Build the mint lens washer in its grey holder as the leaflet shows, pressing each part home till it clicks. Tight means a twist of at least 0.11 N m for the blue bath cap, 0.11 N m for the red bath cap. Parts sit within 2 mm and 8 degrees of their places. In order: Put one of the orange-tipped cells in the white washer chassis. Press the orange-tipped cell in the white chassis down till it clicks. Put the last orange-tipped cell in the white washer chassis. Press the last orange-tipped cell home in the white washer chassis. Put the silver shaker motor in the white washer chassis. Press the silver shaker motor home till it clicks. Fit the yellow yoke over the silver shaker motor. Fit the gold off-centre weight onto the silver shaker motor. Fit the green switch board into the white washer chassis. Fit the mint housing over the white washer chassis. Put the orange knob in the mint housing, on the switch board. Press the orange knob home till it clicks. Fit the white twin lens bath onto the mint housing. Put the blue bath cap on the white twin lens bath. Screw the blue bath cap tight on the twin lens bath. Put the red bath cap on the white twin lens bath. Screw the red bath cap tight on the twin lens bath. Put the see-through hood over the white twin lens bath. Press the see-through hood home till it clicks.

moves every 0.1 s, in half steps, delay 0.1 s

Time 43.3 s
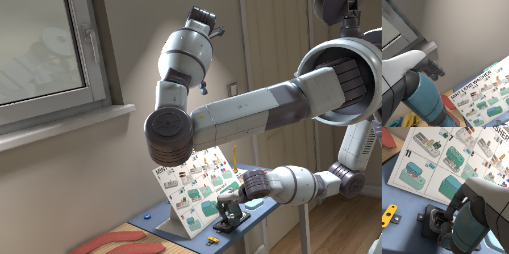C514 R508682564488598517446480582003t524541633i527574635m509556581e630662582 L487548563500600500573500432119t522514652i530370654m506370654e474560458

R499496502481500486500m500499508
Rm500500506
hold
Rm500500502
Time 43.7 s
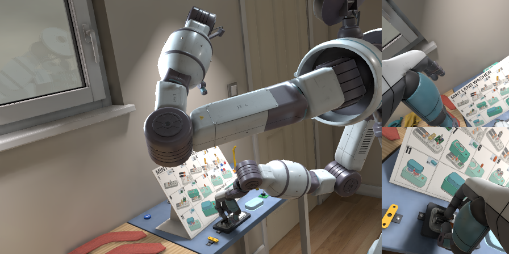C514 R508681564498600503445496583003t524541633i527575635m509554591e627661583 L487548564500600500573500432119t522514652i530370654m506370654e474560458

Rt500503500i500497500
Rt500505500i501495500
hold
Rt500504500i501495500
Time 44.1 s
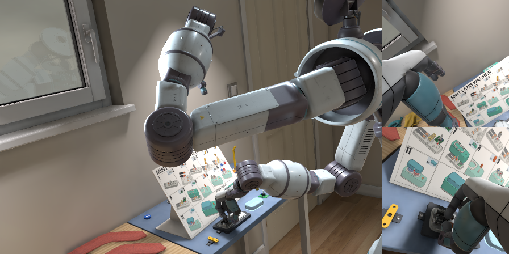C514 R508681564498600503445496583000t524545633i527571635m509554592e627661583 L487548563500600500573500432119t522514652i530370654m506370654e474560458

Rt500503500i500495500
Rt500499500i499500500
R500504500t500502498i500497497m500500499
R500510500m500500498
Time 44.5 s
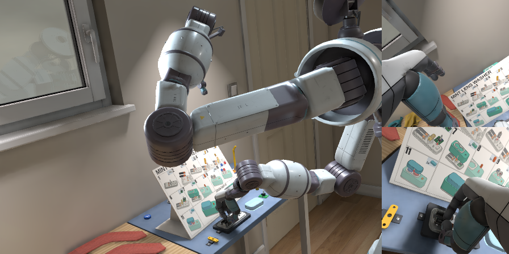C514 R508681564498600503445496583000t524546633i527569636m509554592e627661583 L487548563500600500573500432119t522514652i530370654m506370654e474560458

R500514500t500503499i501496499m500500497
R500518500
R500520500
R500524500e505500506
